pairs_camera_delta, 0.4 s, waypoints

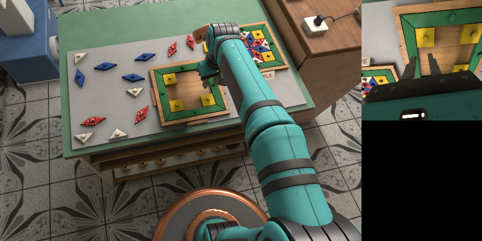R 108 -137 884, -5 42 91, -93 32 -20, 31. Base. Camera 815, 5 -41 -91

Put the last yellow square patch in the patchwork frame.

position x=+15 y=-155 z=+73 rotation rx=+0.4 ry=-0.2 rz=-0.9 | base forward=+0 left=+0 turn_left=+0.0
